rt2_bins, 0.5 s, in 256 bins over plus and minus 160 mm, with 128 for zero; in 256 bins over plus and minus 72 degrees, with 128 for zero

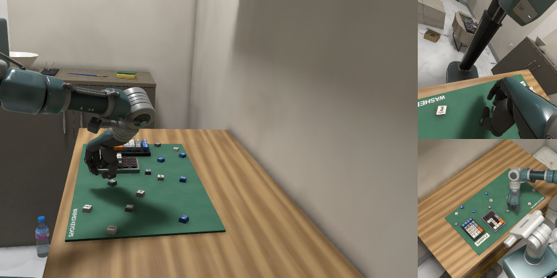R 446 -192 49, 2 -3 -100, -78 62 -4, 8, tips 17 31 106, 18 64 108, 6 44 74, -10 40 66, -21 39 60. Base. Camera 634 -1065 463, 8 95 -32, 99 -5 9

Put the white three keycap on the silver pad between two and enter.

0 118 66 108 132 130 177 234 128 128 128 128 128 128 128 128 128 128 128 128 128 128 128 128 128 128
